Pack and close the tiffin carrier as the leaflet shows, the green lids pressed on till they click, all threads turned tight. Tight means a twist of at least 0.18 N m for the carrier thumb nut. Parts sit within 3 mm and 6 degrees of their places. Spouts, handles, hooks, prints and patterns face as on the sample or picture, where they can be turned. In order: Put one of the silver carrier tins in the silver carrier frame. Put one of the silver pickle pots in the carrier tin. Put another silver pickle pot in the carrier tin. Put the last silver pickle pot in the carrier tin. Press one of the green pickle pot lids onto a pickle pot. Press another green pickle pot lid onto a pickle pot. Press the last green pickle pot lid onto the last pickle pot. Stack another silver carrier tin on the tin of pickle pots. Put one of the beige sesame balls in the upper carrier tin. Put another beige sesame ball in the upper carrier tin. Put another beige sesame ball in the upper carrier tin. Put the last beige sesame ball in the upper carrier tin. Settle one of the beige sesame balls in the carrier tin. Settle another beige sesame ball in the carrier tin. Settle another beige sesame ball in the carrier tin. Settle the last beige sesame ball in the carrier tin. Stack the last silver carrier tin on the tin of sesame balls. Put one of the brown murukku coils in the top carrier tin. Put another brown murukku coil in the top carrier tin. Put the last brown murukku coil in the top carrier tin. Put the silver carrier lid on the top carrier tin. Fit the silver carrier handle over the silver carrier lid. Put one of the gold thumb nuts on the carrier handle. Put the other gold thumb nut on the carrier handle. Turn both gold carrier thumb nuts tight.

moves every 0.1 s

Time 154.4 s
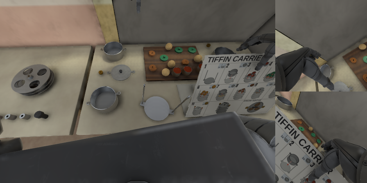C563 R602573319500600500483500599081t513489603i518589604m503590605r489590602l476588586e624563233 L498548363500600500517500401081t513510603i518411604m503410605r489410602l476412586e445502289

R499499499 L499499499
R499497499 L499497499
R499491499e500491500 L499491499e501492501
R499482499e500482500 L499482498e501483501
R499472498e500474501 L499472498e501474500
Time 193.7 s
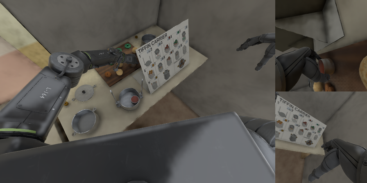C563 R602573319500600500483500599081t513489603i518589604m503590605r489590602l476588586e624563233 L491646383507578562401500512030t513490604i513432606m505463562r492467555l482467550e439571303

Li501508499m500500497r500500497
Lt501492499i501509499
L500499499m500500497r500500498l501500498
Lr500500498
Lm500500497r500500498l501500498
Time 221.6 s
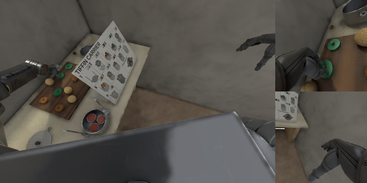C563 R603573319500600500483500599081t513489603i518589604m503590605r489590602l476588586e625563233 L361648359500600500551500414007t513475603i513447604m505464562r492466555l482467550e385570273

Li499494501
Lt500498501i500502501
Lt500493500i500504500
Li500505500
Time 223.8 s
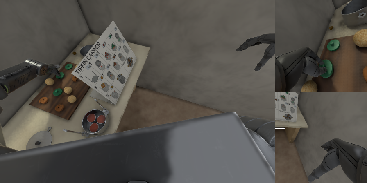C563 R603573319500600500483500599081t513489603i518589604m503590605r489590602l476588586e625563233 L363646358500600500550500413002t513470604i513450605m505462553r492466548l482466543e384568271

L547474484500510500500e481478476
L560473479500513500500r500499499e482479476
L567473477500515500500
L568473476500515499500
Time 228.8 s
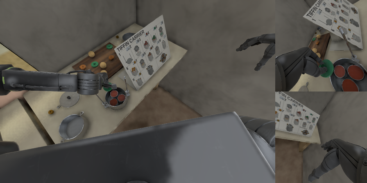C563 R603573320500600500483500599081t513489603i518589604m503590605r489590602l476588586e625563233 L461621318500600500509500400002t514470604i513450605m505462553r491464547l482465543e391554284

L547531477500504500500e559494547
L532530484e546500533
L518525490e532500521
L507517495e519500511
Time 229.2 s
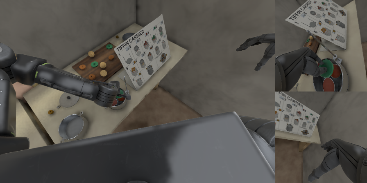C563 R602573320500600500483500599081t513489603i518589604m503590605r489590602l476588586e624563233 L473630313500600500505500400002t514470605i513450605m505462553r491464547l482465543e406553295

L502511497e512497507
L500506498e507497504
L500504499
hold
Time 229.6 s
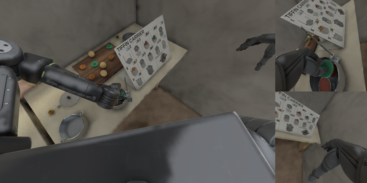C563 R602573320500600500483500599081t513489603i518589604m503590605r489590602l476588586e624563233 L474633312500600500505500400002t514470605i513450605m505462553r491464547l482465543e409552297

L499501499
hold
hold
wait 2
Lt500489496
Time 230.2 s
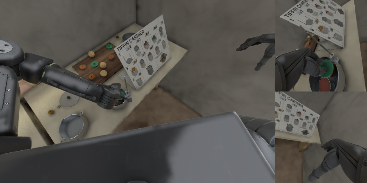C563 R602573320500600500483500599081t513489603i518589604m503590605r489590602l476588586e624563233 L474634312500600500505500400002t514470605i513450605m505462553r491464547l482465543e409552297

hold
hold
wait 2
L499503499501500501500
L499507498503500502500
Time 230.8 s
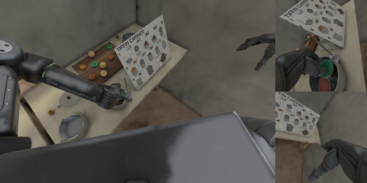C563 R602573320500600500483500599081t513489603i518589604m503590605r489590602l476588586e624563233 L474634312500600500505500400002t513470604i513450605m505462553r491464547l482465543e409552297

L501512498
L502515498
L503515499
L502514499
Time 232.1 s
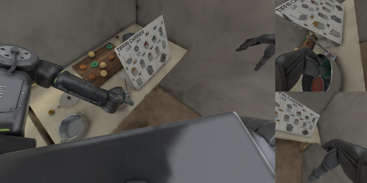C563 R602573320500600500483500599081t513489603i518589604m503590605r489590602l476588586e624563233 L475642312498600503505503400002t513471604i513449605m505462553r491464547l482465543e413559299

Lt500501500i500499500
Lt500502500i500498500
Li500498500
Lt500503500i499497500
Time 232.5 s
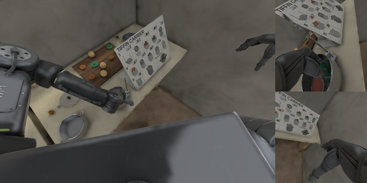C563 R602573320500600500483500599081t513489603i518589604m503590605r489590602l476588586e624563233 L475642312498600503505503400006t513473604i513447606m505462553r491464547l482465543e413559299

Lt500507500i500494500m500501504r500502502l500500502
Lm500501503r500502503l500501503
Lm500501507r500501505l500501505
Lr500501504l501501504
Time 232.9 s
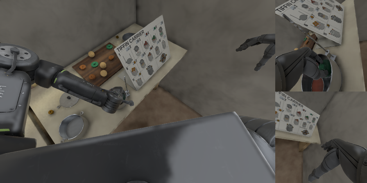C563 R602573320500600500483500599081t513489603i518589604m503590605r489590602l476588586e624563233 L475642312498600503505503400014t513479604i513441606m505464558r491466551l481466547e413559299

Lm500500505l500500503
Lm500500502r500500502
Lm500500502r500500502l500500501
hold
L500501499r500500502
L500503499l501500501
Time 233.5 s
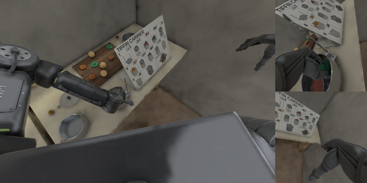C563 R602573320500600500483500599081t513489603i518589604m503590605r489590602l476588586e624563233 L475642312498600503505503400015t513480604i513441606m506464562r491466555l482467549e413559299

L500506499
L499507499
L499509499l500501500
L499511499
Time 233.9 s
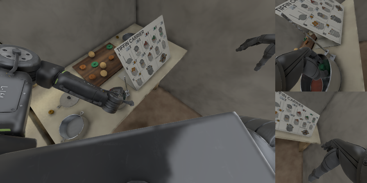C563 R602573320500600500483500599081t513489603i518589604m503590605r489590602l476588586e624563233 L475643313498600503505503400015t513479604i513441606m506464562r491466556l482467550e413560299

L498513499t500501500
L498515499i499501500
L498516499t500501501
Li500502499
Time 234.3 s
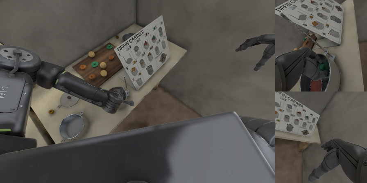C563 R602573320500600500483500599081t513489603i518589604m503590605r489590602l476588586e624563234 L475643313499600503505503400014t511479603i512440605m506464562r491466556l482468550e412561300

L497516500t501496500i501507499r500500499
L497516500t502492499i502512498m500500497r500500497l501499498
Lt502486497i503518495
Lt503482495i504523493
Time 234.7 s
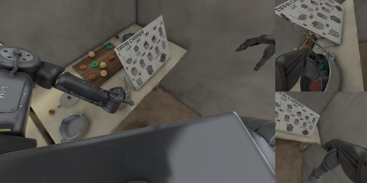C562 R602573320500600500483500599081t513489603i518589604m503590605r489590602l476588586e624563234 L475643313499600503505503400010t511477603i513446604m506464559r491466553l482467548e412561300

Lt503483496i504521494m500500497r500500498l500500498
Lt503487497i502512496r500500498
L497512502t502489498i501511497
L497507502t502495500i500503500m500500502r500500501l501500501
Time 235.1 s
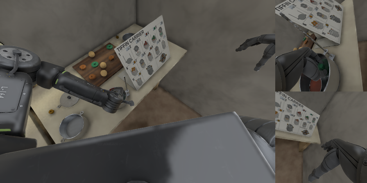C562 R602573320500600500483500599081t513489603i518589604m503590605r489590602l476588586e624563234 L475643313499600502505502400009t511477603i513447604m506463557r491466551l482467546e412561300

L497502501t501503501i499494501m500500502l501501502e502500501
L497499501t501506502i499491502r500501502e501498501
L497495501t501507501i499490501m500500502r500500502l500501502e500495501
L498490500t501507502i499491501e500492501
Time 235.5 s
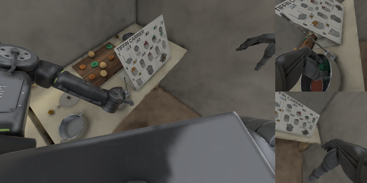C563 R602573320500600500483500599081t513489603i518589604m503590605r489590602l476588586e624562233 L475642312499600502505502400018t513481604i513439605m506464560r492467554l482468549e413559298

L499486499t500506501i499494500m500500503l500500501e500489501
L500483498t500501500i500499500r500500501
L500485498t500499500i500502500l500499501
L499488499t500498500
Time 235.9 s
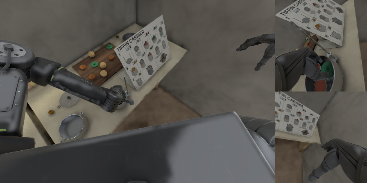C563 R602573320500600500483500599081t513489603i518589604m503590605r489590602l476588586e624563233 L475638312498600503505503400021t513484605i512437605m506464562r492467555l482467550e412556299

L499492499
L499494499
hold
hold
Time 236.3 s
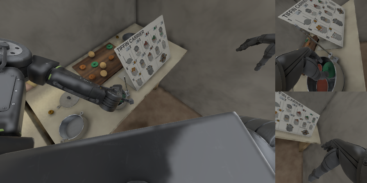C563 R602573320500600500483500599081t513489603i518589604m503590605r489590602l476588586e624563233 L475636312498600503505503400020t513483605i512438605m506464562r492467555l482467550e412555298

L499499499
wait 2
L493497506t499498500i500501500
L487494515500498500500t500491498i501508498l500500499
L476489528500497500500t500497500i500502500l501500500e481481489
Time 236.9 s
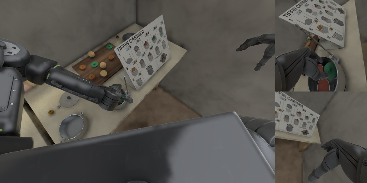C563 R602573320500600500483500599081t513489603i518589604m503590605r489590602l476588586e624563233 L473635314498600503505503400017t512481605i513440605m506464562r492467555l482467550e410554298

L468485539500495499500t501494499i501506499e477476486
L461482547500494499500t501486496i502514497m500500498r500499498l500500499
L457480552499494499500t500498500i500501500m499500500r500499500l500500501
L456479555499494499500t499504501i499496501r500500501
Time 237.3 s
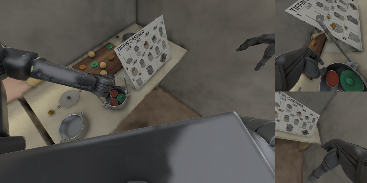C563 R602573320500600500483500599081t513489603i518589604m503590605r489590602l476588586e624563233 L463631327499600502511502401000t513470602i514451603m506464561r492466554l482467549e403547293

L454479556500493500500t499509502l500500501e476492481
L454483557500493500500m500500501e483496486
L452490557500493500500e489500491
L452498557500493499500e496503497
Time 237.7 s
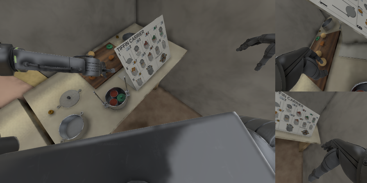C563 R602573320500600500483500599081t513489603i518589604m503590605r489590602l476588586e624563233 L450626344499600500518501402013t512479604i513442605m505464562r492466556l482467550e397544288

L453506557501493499500
L454513557501493500500e504521505
L454519556501493500500
L455523555500494500500
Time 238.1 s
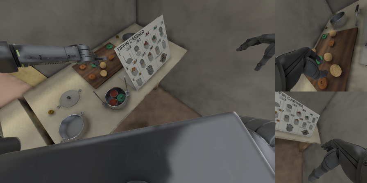C563 R603573319500600500483500599081t513489603i518589604m503590605r489590602l476588586e624563233 L436628362500600500525500403013t512479604i513442605m505464562r492466556l482467550e397548289

L455525554500494500500
L456525552501494500500
L460523548501494500500
L470521536501495500500
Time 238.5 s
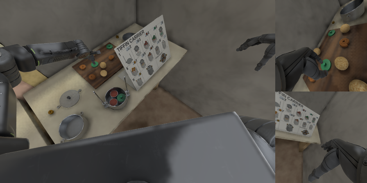C563 R603573319500600500483500599081t513489603i518589604m503590605r489590602l476588586e625563232 L423636378500600499531499405013t512479604i513442605m505464562r492466556l482467550e404557294

L480518523
L490514512
L495510505501499500500
L498506502
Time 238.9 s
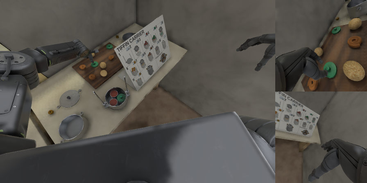C563 R603573319500600500483500599081t513489603i518589604m503590605r489590602l476588586e624563232 L418640385500600499533499406013t512479604i513442605m505464562r492466556l482467550e410563296

L499504500
L499502500
hold
hold
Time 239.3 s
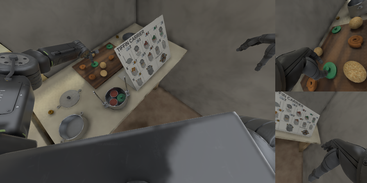C563 R603573319500600500483500599081t513489603i518589604m503590605r489590602l476588586e624563232 L418641385500600500534500406013t512479604i513442605m505464562r492466556l482467550e411564296

hold
L499507498
L499513498
L499518498
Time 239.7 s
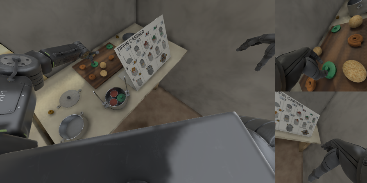C563 R603573319500600500483500599081t513489603i518589604m503590605r489590602l476588586e624563232 L418644385500600500534500406013t512479604i513442605m505464562r492466556l482467550e411565297

L499518499e512512503
L500514499
L499508499501499501500
L499503498
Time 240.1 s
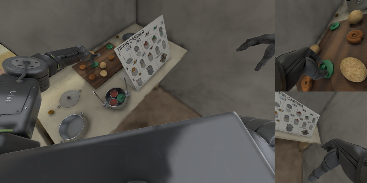C563 R603573319500600500483500599081t513489603i518589604m503590605r489590602l476588586e624563232 L418648385500600500534500406013t512479604i513442605m505464562r492466556l482467550e414569297

hold
L500499498500500500500
hold
hold
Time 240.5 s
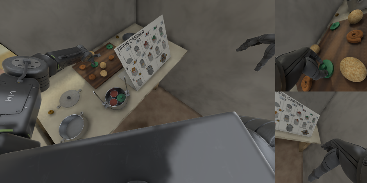C563 R603573319500600500483500599081t513489603i518589604m503590605r489590602l476588586e624563232 L418648385500600500534500406013t512479604i513442605m505464562r492466556l482467550e414568297

hold
Lt500497500i500502500
Lt500495500i500504500
hold
Lt500496500i500504500
Lt500496500i500504500
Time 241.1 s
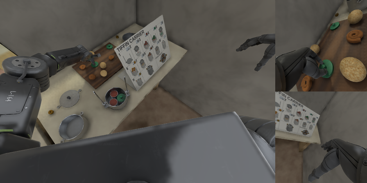C563 R603573319500600500483500599081t513489603i518589604m503590605r489590602l476588586e624563232 L418648385500600500534500406007t512474604i513446605m505464562r492466556l482467550e414569297

Li500504500
Lt500496500i500505500
Lt500499500i500501500
Lt501495498i501505498m500500499r500500499l500500499
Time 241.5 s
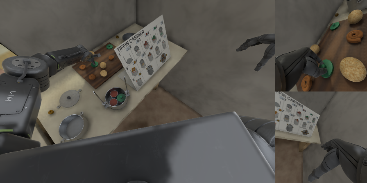C563 R603573319500600500483500599081t513489603i518589604m503590605r489590602l476588586e624563232 L418648385500600500534500406003t512472605i513449606m505464562r492466556l482467550e414568297

Lt501491497i502509497m500500497r500500497l500500498
Lt501489496i502511496l501500498
Lm500500497l501500498
Lt501489496i501511496m500500497r500500498l501499498
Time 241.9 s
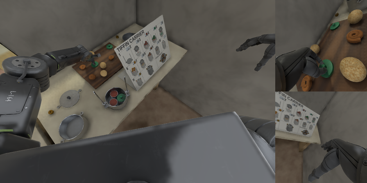C563 R603573319500600500483500599081t513489603i518589604m503590605r489590602l476588586e624563232 L418648385500600500534500406002t513471604i514450605m505463560r492467553l482467548e414569297

Lr500500498
Lt501489497m500500497r500500498l500500498
hold
Lm500500497r500500498l500500498
